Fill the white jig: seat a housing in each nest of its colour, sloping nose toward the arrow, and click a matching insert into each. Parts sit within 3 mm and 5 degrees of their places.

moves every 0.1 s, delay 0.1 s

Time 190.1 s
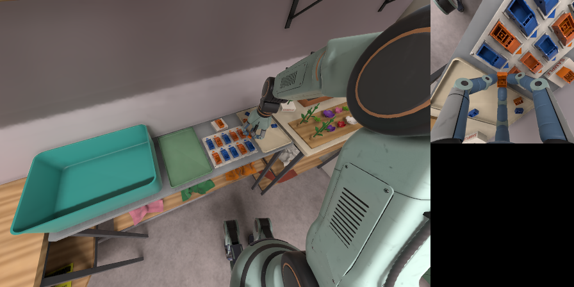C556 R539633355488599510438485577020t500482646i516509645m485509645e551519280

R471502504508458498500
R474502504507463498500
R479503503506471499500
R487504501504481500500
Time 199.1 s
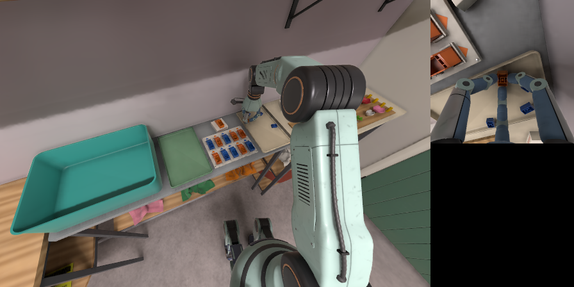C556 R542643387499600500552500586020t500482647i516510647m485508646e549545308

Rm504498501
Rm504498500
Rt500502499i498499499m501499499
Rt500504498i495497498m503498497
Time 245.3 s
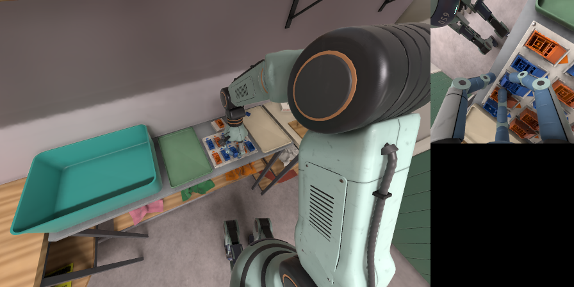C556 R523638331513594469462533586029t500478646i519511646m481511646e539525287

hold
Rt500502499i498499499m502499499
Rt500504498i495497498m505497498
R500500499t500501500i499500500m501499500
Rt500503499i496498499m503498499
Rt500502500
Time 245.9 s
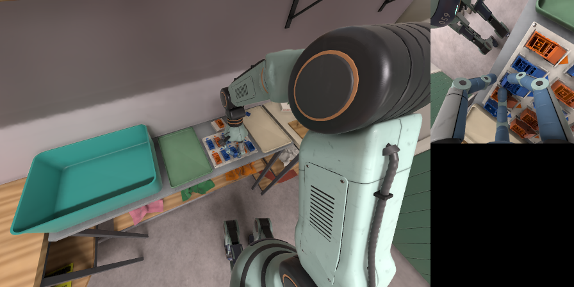C556 R523638330513594469462533586023t500480645i517510645m483510645e539525287

Rt500498501i502501501m498501501
Rt500500501i498499500m502499500
Rt500501500i497499499m503499499
Rt500503499m504498499
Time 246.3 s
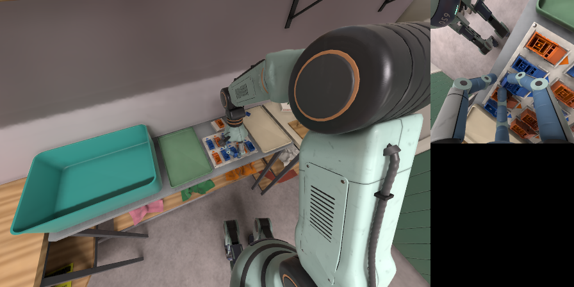C556 R523638330513594469462533586023t500480646i517509646m483510646e539525287

Rt500503499i496498499m504498499
hold
hold
hold
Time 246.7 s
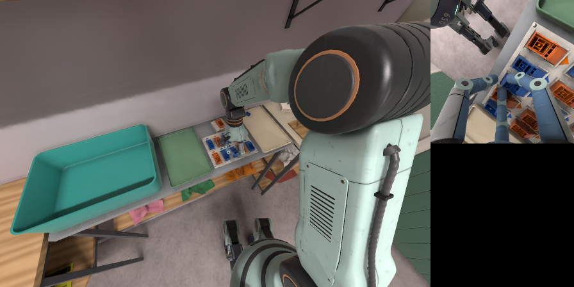C556 R523638330513594469462533586019t500484645i516508646m484508646e539525287

hold
Ri496499498
hold
hold
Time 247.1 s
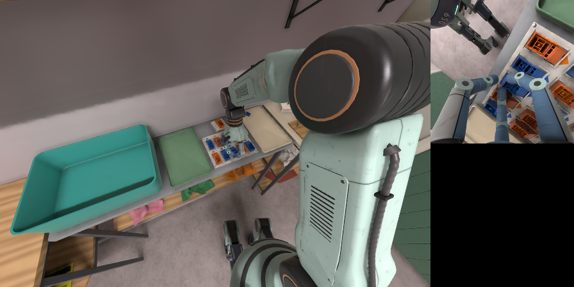C556 R523638330513594469462533586018t500484645i516508646m484508646e539525287

hold
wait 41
Rt500498500i498501499m502500499
Rt500495501i502502500m499502500
Rt500494502i504503501m497503501
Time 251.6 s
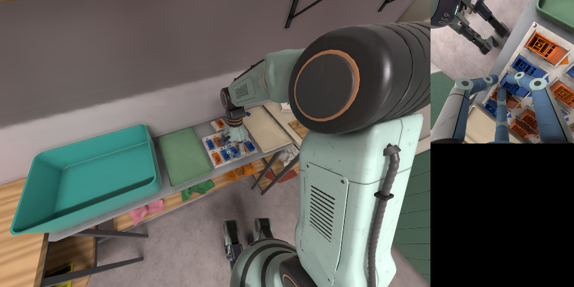C556 R523638330513594469462533586020t500482645i516508645m484508646e539525287

Ri504503501m497503501
hold
R500499500t500499500
R501498500
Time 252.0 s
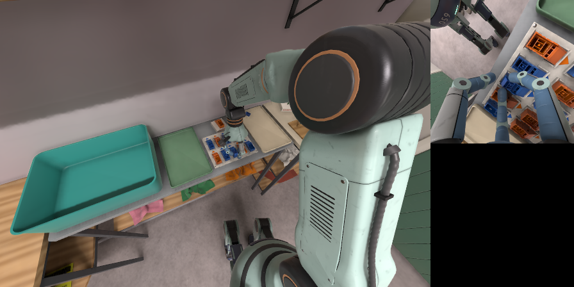C556 R523638330513594469462533586028t500478647i519511646m481511647e539525287

R501498499
hold
hold
R500499500t500505500i496498500m504498500
hold
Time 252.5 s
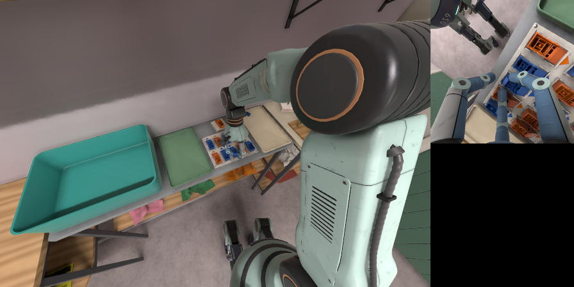C556 R523637330513594469462533586029t500478647i520511646m481511647e540524286

R500500500t500505500i496498500m504497500
Rt500505500i496498500m504497500
Rt500505500i496498500m504497500
Rt500505500i500501500m501500500
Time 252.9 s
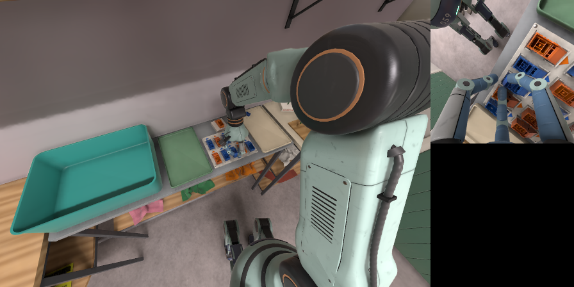C556 R523637330513594469462533586019t500484647i516509647m485508647e540524286

Rt500505500i500501500
Rt500505500
Rt500505500
Rt500505500
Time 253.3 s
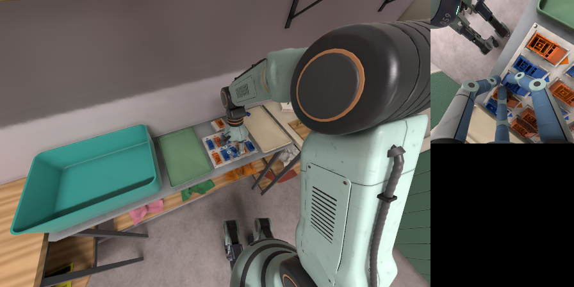C556 R523637330513594469462533586014t500490647i516509647m485508647e540524286

Rt500501499i498499499m503499499
Rt500503498i494496497m507496497
Rt500502498
Ri493497498m507497497
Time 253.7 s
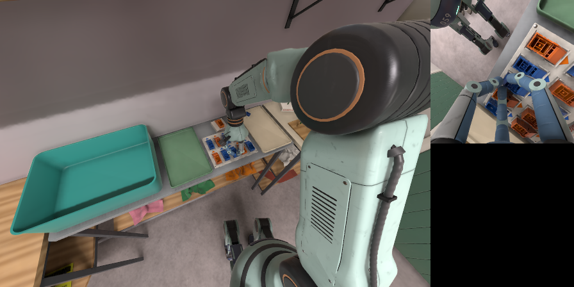C556 R523637330513594469462533586009t500494645i515507646m486507646e540524286

Rt500501499i494498498
hold
hold
hold
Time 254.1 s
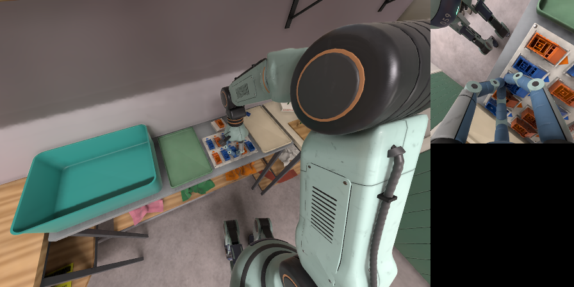C556 R523637330513594469462533586006t500496644i514506646m487506646e540524286

hold
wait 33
R500499500503500501500
R501498499508500503500
R502498497514500506500
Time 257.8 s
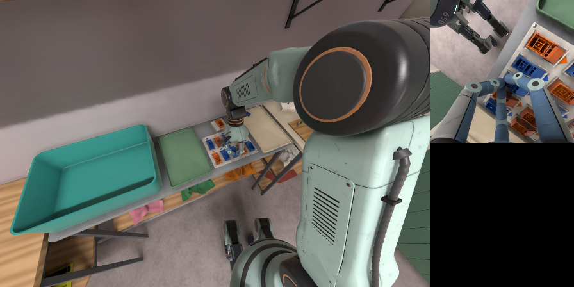C556 R523637330512595472462530587006t500496644i514506646m487505646e540524285

R502499496518500508500m505499498
R501499497512500505500
hold
hold
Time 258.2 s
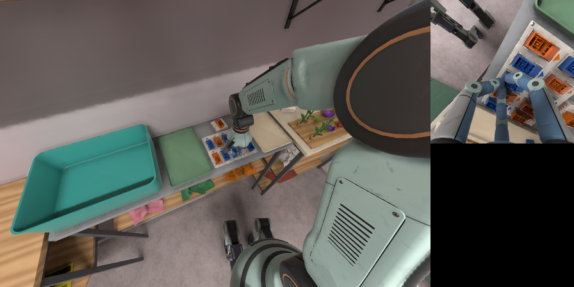C556 R524637330503600491460510591006t500496644i514506646m488505646e544517275

R500500500500500500500
hold
hold
hold
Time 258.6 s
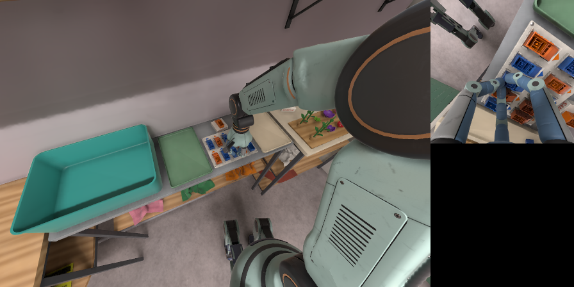C556 R524636330503600491460510591006t500496644i514506646m488505646e544517275

hold
hold
hold
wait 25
R500500502
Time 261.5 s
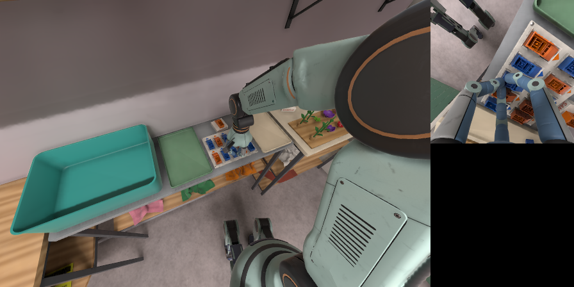C556 R524637330503600491460510591006t500496644i514506646m488505646e544517275

R499501502
R500503501502500501500
R501503499506500503500
R501503496511500504500
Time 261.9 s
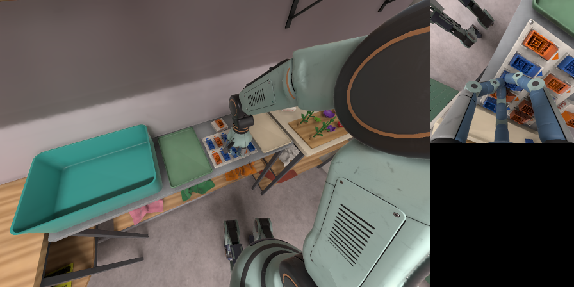C556 R524637330502600493460508591006t500496644i514506646m488505646e544517275

R501503495513500505500
R501502497509500504500
hold
hold
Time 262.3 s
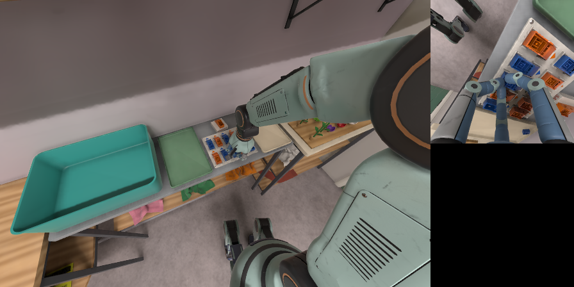C556 R524638329496600507460492591006t500496644i514506646m488505646e547514269

hold
hold
hold
Rt500499500i495500498m504500498
Rt500492501i499502499m499502499
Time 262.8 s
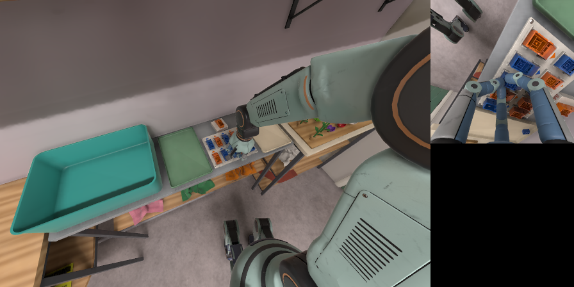C556 R524638329496600507460492591006t500496644i514506646m488505646e547513269

Rt500484502i504505500m494505500
Rt500482502i506506500m492506501
Ri506505501m493506501
Rm496503501
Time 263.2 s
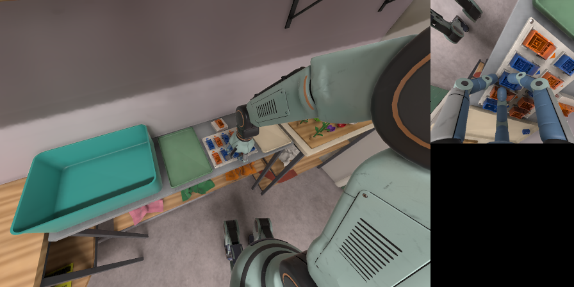C556 R524638329496600507460492591025t500479646i518510646m482510646e547513269

hold
Ri501500500
R500499500500499500500
R500497500500496500500
R500497499501490499500
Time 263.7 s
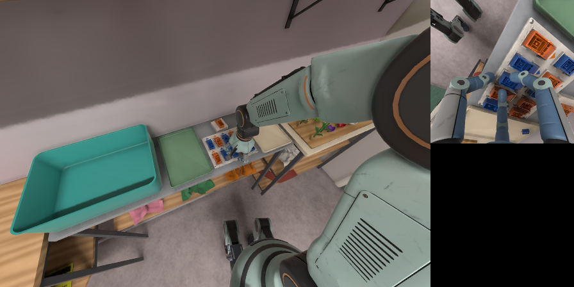C556 R524638329496600507458492590032t500476646i521512646m480512647e547513268

R500498499501482498500
R500498499502474498500
R501499499502466498500
R501500498502462498500
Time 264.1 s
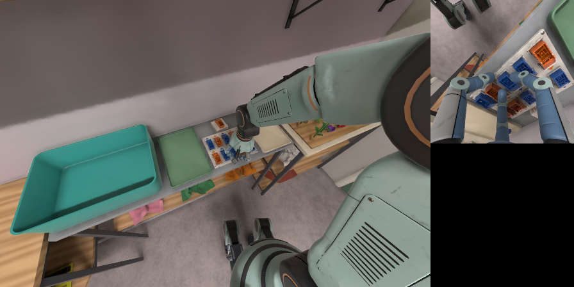C556 R524637329496600508428491569032t500476646i521512646m480512647e547513267

R500500498502462497500
R500501499502466497500
R501501499502473498500
R501502499502479498500
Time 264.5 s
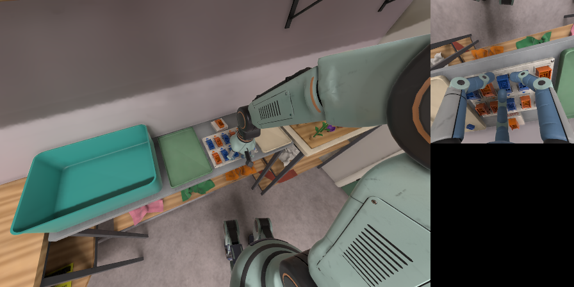C556 R524637328495599509405493529032t500476646i521512646m480512647e547512266

R500502499501486499500
R500502500500493499500
hold
hold
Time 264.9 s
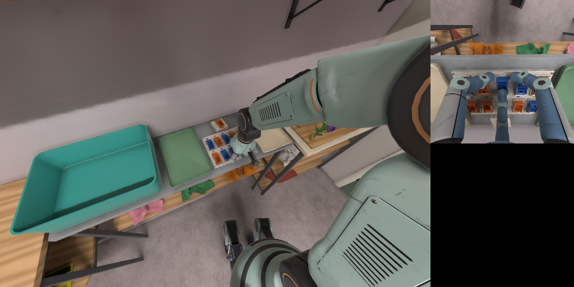C556 R524638328496599510401494512032t500476646i521512646m480512647e547513266

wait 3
R499504500500499501500
R499509500
R500512500
R500512500
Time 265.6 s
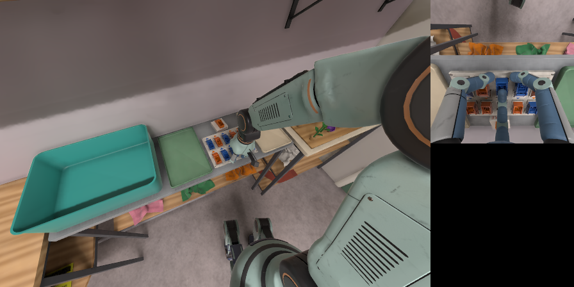C556 R524640328495599510401493511031t500476646i521512646m480512646e547513268

R501515499
R501517498m498501503
R501516497m496501505
R501515496m495502507
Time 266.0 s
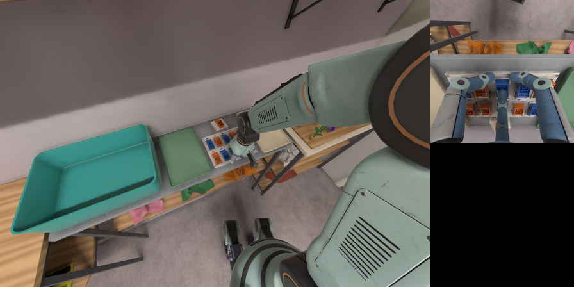C556 R524642330494599513401492511030t500476646i521512646m482511642e547514270

Rm494502508
Rm493503509
R501513496
R501508496m492504510
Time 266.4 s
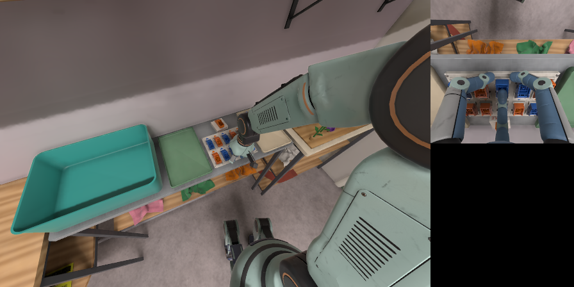C556 R524642330493599513401492511030t500476646i521512646m482511642e547514269

R501502497m491504509
R501497498m491504508
R501492500m491504506
R501491503498499499500
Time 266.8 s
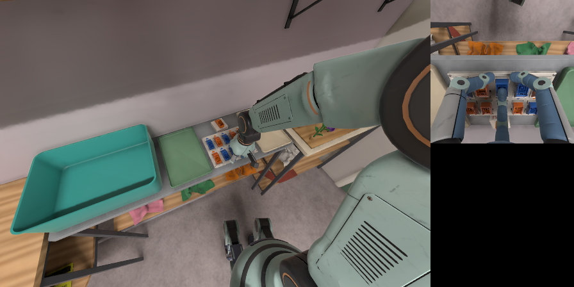C556 R524640328494599511401493511032t500476646i521512646m479512649e547513267

R503491507499498499500t500497500i503502500m499501498
R507494518500495499500m503499495
R512496529501491498500m503499495
R516498538501488498500
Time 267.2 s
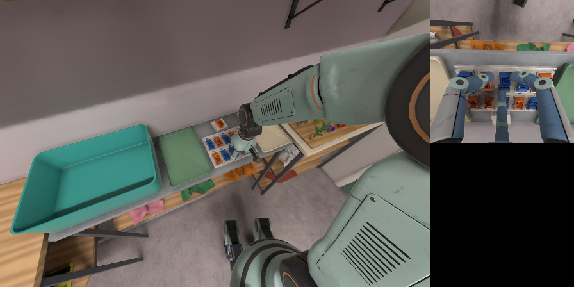C556 R526636334495599510400494505038t500473646i523513646m475514649e548514270

R518498544501486497500
R520498549501485497500m500500499
R520499549502485497500
R519500548502486497500
